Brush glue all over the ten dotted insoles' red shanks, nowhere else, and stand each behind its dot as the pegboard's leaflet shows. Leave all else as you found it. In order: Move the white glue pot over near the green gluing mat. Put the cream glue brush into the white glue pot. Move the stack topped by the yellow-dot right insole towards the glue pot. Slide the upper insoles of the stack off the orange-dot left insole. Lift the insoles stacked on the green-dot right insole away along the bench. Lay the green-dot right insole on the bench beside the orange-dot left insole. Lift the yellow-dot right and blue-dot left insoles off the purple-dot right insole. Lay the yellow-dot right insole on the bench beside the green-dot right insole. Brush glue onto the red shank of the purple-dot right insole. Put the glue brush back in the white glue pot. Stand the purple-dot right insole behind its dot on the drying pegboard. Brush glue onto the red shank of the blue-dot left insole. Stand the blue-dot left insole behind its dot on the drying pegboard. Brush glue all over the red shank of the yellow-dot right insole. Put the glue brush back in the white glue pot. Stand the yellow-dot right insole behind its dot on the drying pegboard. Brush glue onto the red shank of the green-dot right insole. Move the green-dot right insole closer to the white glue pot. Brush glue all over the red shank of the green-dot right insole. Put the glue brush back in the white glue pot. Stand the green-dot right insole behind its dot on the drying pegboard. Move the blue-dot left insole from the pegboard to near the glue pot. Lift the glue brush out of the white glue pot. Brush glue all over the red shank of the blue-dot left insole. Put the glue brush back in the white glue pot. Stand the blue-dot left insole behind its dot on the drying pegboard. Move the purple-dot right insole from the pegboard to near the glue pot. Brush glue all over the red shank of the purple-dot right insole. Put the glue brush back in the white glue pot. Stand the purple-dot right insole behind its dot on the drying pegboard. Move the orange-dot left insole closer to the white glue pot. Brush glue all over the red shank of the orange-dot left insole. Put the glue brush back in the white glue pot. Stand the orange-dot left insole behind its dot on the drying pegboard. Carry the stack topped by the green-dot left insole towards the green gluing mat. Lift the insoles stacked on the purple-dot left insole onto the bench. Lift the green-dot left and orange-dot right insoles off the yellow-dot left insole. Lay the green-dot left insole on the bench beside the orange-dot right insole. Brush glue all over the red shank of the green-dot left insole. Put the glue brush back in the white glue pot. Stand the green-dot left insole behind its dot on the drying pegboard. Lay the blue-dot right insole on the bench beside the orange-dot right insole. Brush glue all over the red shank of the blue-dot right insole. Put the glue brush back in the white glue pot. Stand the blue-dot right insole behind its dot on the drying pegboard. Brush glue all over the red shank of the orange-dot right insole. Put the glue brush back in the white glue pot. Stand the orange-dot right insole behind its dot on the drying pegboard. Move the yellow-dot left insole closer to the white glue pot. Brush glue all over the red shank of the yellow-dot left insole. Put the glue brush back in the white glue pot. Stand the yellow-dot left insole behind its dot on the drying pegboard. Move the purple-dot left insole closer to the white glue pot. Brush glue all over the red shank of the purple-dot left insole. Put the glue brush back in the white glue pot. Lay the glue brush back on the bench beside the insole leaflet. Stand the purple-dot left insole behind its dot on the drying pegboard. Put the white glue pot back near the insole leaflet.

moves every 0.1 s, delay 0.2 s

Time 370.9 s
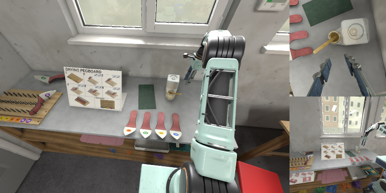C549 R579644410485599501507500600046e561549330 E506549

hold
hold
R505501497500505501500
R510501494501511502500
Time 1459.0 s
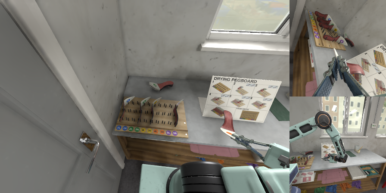C549 R624655312440537571524424560003e624553253 E506549

B500505500
hold
hold
hold
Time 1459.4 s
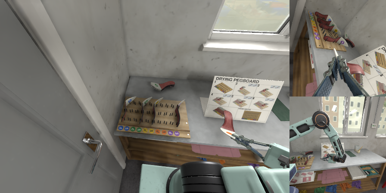C549 R624655312440537571524424560003e623553253 E506549

R498496505502496497500
R495491511504491493500
R491487519507484487500
R488485526510478483500
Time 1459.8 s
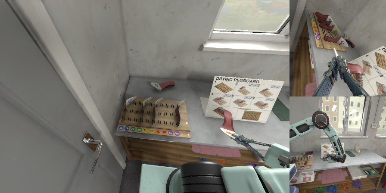C549 R623655313439537570522423560003e623552253 E506549

R487486529511475482500
R486488529512475483500
R485489530514475484500
R483491529514474485500
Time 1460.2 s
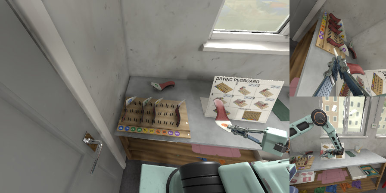C549 R618649323429544555486414549003e620548261 E506549

R482493529515474486500
R482495529515474486500
R480496529516473487500
R479497529516473488500
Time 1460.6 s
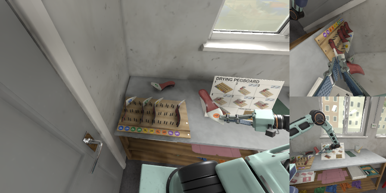C549 R611645336422551536452414517003e618546272 E506549

R478499529516473489500
R478500529516473490500
R476502528516473491500
R475503528516473492500
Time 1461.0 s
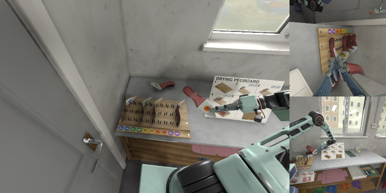C549 R601644348421559516439426473003e615547283 E506549

R474504528517472493500
R473505528517472493500
R471506527516472494500
R469507526516471495500
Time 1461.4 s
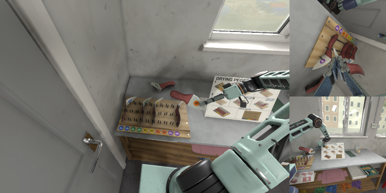C549 R590645361425567498452445432003e611550295 E506549

R469509526516471496500
R467510525516471497500
R465511524515471497500
R465512524515471497500
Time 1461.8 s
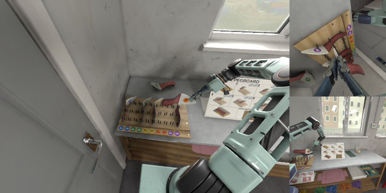C549 R576648372435574484486468406003e604555308 E506549

R463512523515471498500
R461514522514471499500
R460517521514471500500
R461519519513471500500
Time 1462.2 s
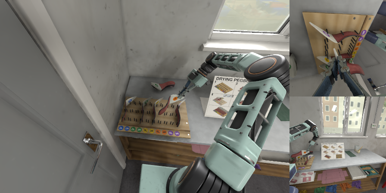C549 R563653381445580475524487404003e595560320 E506549

R470515514510479500500
R480511508507486500500
R492505504
R498501501501499500500
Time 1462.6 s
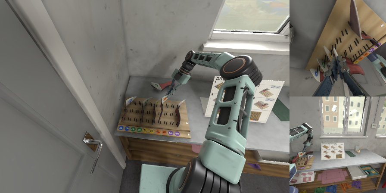C549 R544661389458586470565506424003e584567330 E506549

R500500500500500500500
hold
hold
R501503502499500501500
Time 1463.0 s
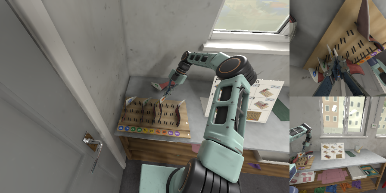C549 R542662391460587471570508429003e582567331 E506549

R502506503498500501500
R501509502
R500511501
R500514500
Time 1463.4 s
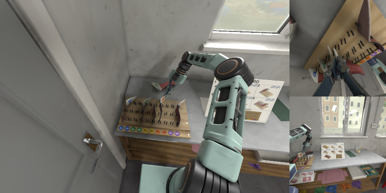C549 R542664391459586469570507429003e581570332 E506549

R500516500
R500516500
R501515500
R501514501
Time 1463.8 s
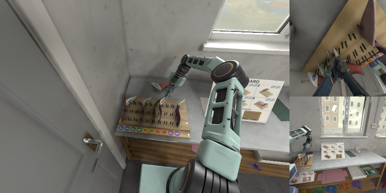C549 R542670391459586469570507429003e581574333 E506549

R500512500
R499507500
hold
R500499500
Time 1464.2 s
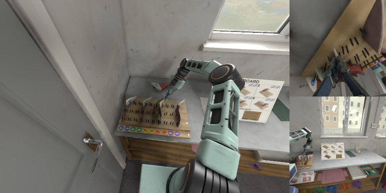C549 R542676391459586469570507429003e581578334 E506549

hold
R500500500500500500510
R500500500500500500507
hold
